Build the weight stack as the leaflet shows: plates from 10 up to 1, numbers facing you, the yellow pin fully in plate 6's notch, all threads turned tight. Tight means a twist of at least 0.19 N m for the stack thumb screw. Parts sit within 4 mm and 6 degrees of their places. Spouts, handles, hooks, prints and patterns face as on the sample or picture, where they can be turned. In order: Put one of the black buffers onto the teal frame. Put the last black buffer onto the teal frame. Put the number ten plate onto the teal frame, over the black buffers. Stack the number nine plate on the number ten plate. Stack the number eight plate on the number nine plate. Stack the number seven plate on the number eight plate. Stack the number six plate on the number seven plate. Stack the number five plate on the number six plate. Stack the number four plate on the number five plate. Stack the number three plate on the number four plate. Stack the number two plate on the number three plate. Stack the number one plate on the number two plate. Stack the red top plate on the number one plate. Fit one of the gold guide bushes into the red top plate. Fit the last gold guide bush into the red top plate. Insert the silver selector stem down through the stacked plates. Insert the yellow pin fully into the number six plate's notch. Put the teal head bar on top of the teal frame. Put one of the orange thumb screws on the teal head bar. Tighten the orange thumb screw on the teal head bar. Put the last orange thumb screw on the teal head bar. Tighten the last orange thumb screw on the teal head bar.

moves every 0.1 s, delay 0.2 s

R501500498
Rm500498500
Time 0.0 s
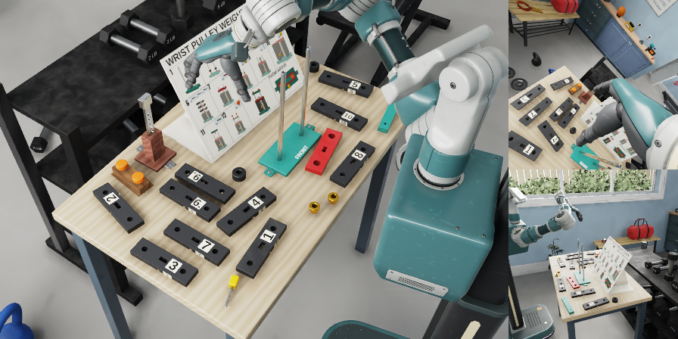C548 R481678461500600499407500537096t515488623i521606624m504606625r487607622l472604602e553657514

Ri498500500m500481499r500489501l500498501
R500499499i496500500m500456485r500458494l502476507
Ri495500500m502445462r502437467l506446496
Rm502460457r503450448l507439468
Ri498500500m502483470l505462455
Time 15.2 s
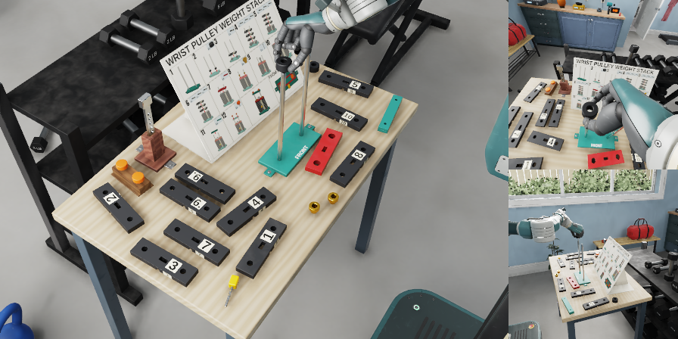C548 R515694504461586467435500576019t516523624i515569625m506545563r490543557l479541552e619653548

R500509498
R500508498
R500507498
R501506498
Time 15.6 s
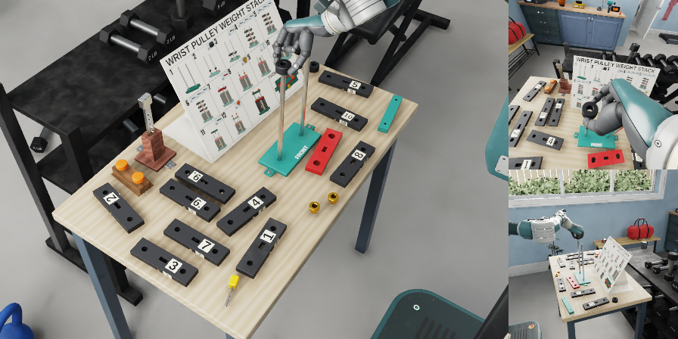C548 R515698504462587467435501576018t516523624i515569625m506545563r490543557l479541552e619655547

hold
hold
R500500499
hold
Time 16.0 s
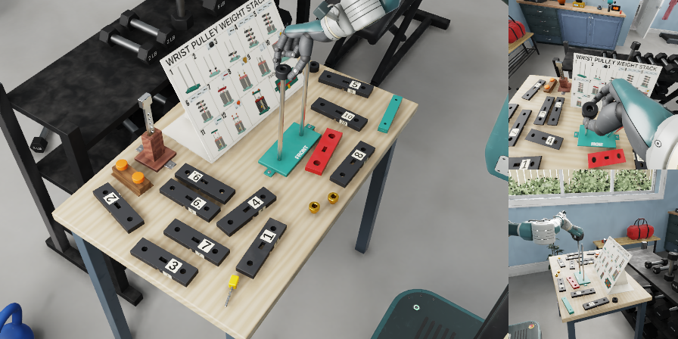C548 R515699504462587467435500576018t516523624i515569625m506545563r490543557l479541552e619656547

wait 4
R500500497
hold
hold
hold
R501511499
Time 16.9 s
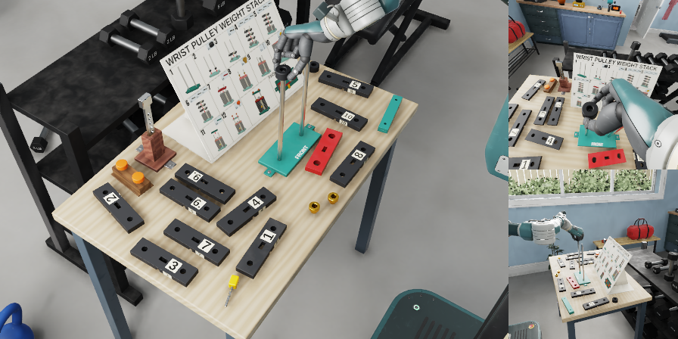C548 R515699503462587467435500576018t516523624i515569626m506545563r490543557l479541552e618656547

R501525499
R500539499i501491498e500518499
R500545498t500507499e500522498
R501549498e501527497
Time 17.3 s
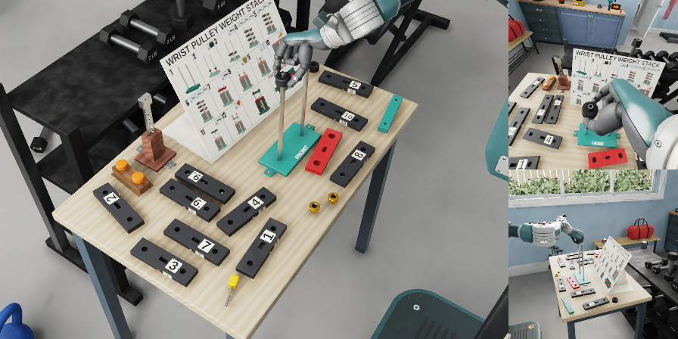C548 R515709503462587467435501576018t516523624i515569625m506545563r490543557l479541552e618661547

R501550498e499528495
R501551498e499528494
R500550498t501510499i502490498e499528493
R501550499t501511498i502489497r500500499e499527492
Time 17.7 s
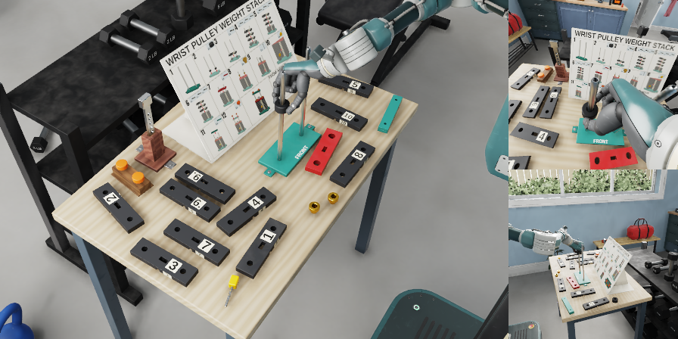C548 R515730503462587467435501576019t515523624i515568625m506545563r490543557l479541552e618672545

R501550498t501513497i502487496m500500499e498527491
R501550498t501515497i502485496l500501499e498526490
R501549499t501516496i502483495
R501543499t502516496
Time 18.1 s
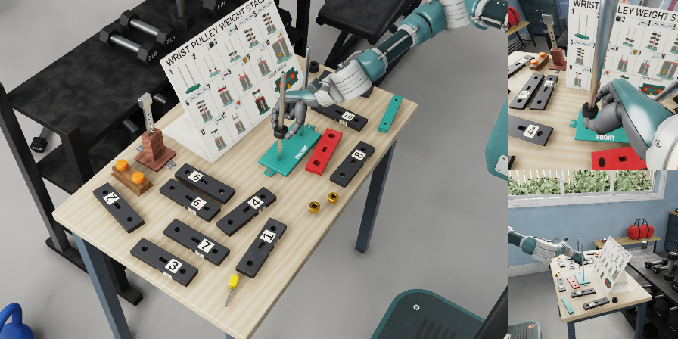C548 R515751503462587467435501576018t516524624i515568625m506545563r490543556l478541551e617683541

R501535499
R500524498t501516496
R501516498e497508495
R501508498
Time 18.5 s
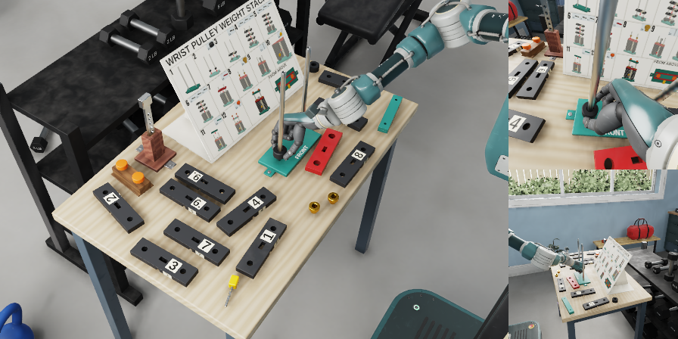C548 R515767503462586467435501576017t516524624i515568625m506545563r490543556l478542551e617693537

hold
hold
Rt500512498i502487497
Rt500504499i501495499
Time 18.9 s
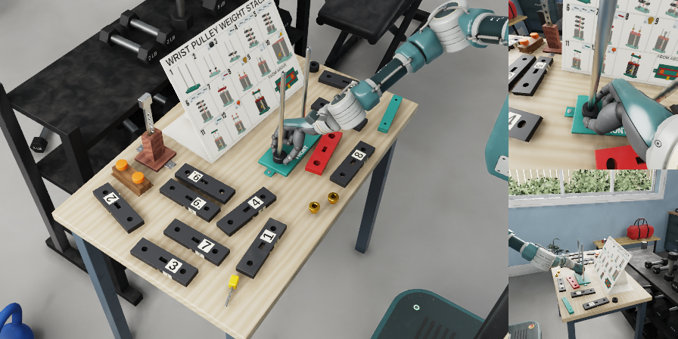C548 R515769503462586467435500576017t516524624i515569625m506545563r490543556l478542551e616693536

Rt500499500i500501500
Rt500499500i500501500
Rt500498500i500501500
Rt500497500i500501500
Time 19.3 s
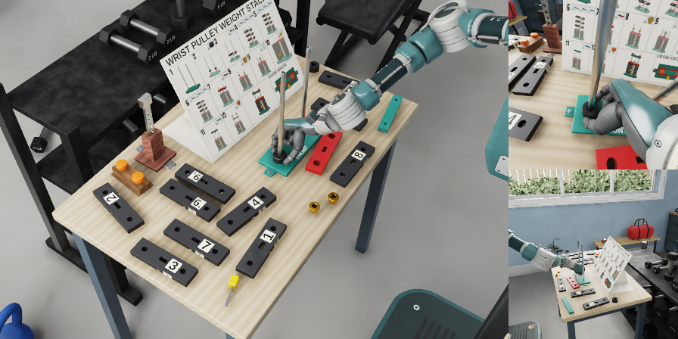C548 R515769503462586467435500576020t516523624i515571625m506545563r490543556l478542551e616693536

Rt500494500i500505500m500500502r500499502l500499501
Rt499491500i500510500m500499506r500497503
Ri500511500r500498506l501498505
Ri500510500m500500506r500499504l500499503
Ri501506500m500500506r500500503l501499506
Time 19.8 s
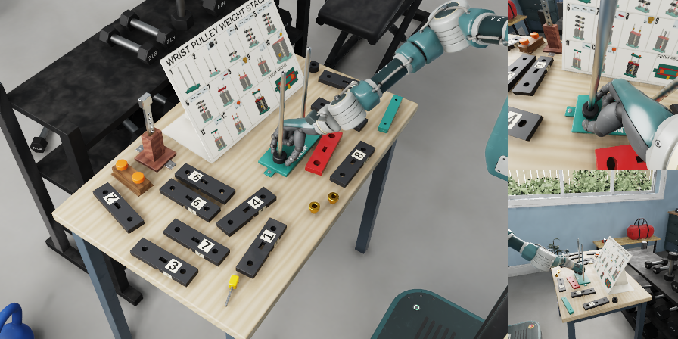C548 R515769503462586467435501576030t515516624i515578625m506544567r490541558l478541552e616693536

Ri501500500r500500502
Ri500496500m500500503r500500502l501499504
Rr500500502l500500502
Rr500500502l500500501
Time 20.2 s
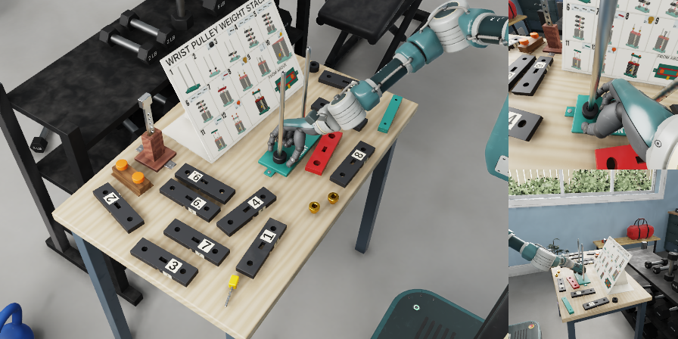C548 R515769503462586467435501576035t515513624i515583625m506544573r490540563l479539558e616693536

Ri500499500r500500502
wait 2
R501498500
R510492502
R521484503
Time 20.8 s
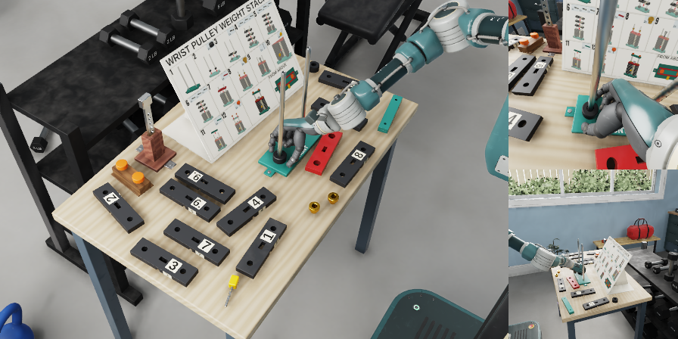C548 R515769503462586467435501576034t515513624i515581625m506544574r490540566l479539559e616693536

R534477496
R542474488e531488514
R545475487500501500500e533487513
R543477494500503500500e533488511
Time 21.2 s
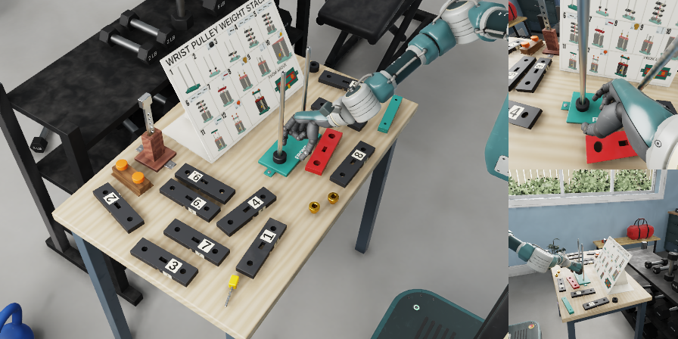C548 R528760502462586467435500576034t515513624i515581625m506544574r490540566l479539559e627689542

R535487515500509500500e533491509
R525496536500515500500e530493506
R516501549500518500500e526492505
R512502553500518500500e519492503
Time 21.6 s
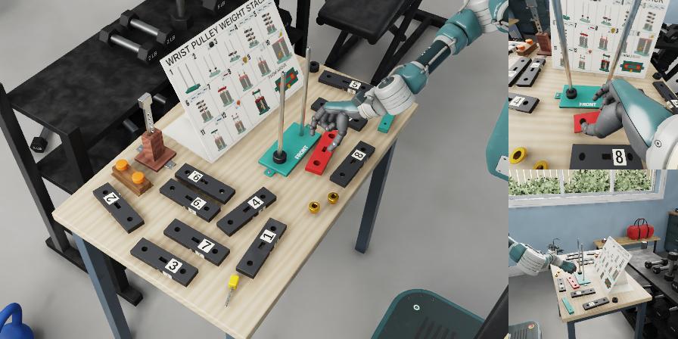C548 R543754508458586472445500584034t515513624i515581625m506544574r490540566l479539559e640685546

R508502553500518500500e514492503
R506502553501518500500
R503501553501517500500
R502501554500517500500
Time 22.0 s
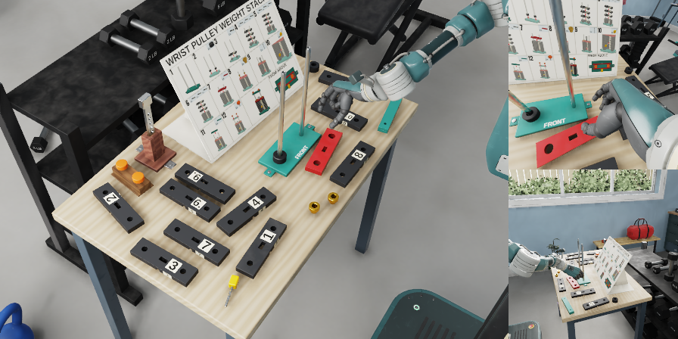C548 R546755535451586486472500596034t515513624i515581625m506544574r490540566l479539559e647682547

R500501554500516500500e498495502
R498501553501515500500
R497499553501514500500
R497499553500513500500
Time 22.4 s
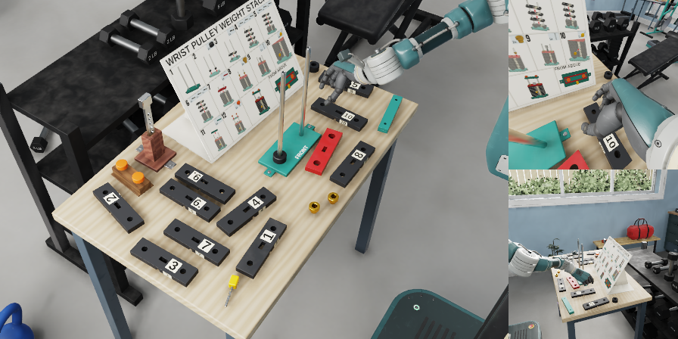C548 R546756555449586496491500600034t515513624i515581625m506544574r490540566l479539559e646681547

R497499554500512500500
R498499553501511500500e486498500
R498497553501509500500e484495501
R499495552501507500500
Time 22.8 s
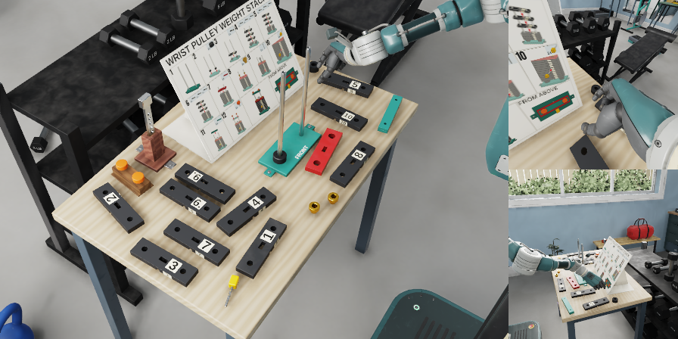C548 R544756582449586505511500599034t515513624i515581625m506544574r490540566l479539559e642681547

R500495545501505500500
R501496534501504500500
R501497518
R500498505
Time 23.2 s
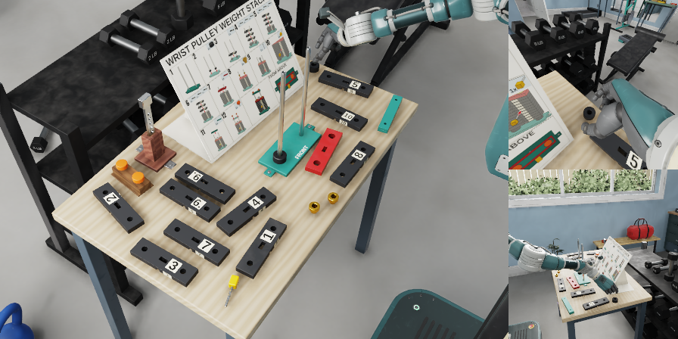C548 R544754599450586509517500599034t515513624i515581625m506544574r490540566l479539559e637680547

hold
hold
hold
R500510498
R500522498
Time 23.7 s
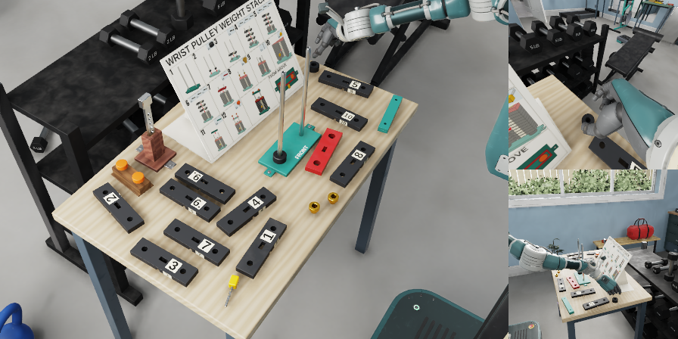C548 R544754600450586509518500598034t515513624i515581625m506544574r490540566l479539559e637680547

R499528498
R499526498500500500500
R500521498
R501516499e490507495
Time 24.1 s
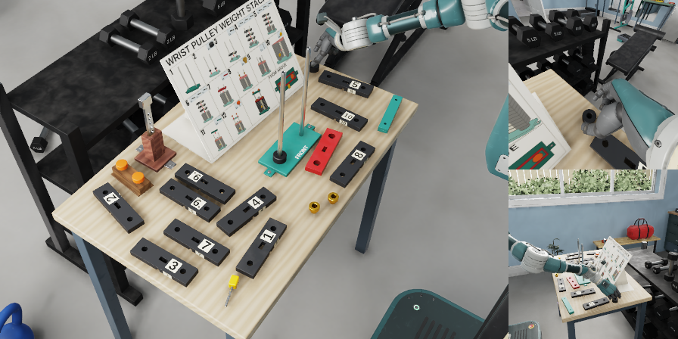C548 R543765600450586509518500598034t515513624i515581625m506544574r490540566l479539559e633686545

R501513498
R500512499
R500508498
hold
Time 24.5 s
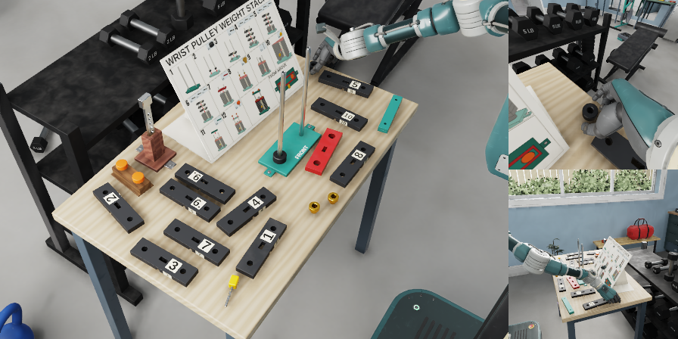C548 R543771600450586509518500598034t515513624i515581625m506544574r490540566l479539559e630689543

hold
Rt499500500
Rt499502500i500497500
Rt499505500i500495500
Ri500495500
Ri500495500
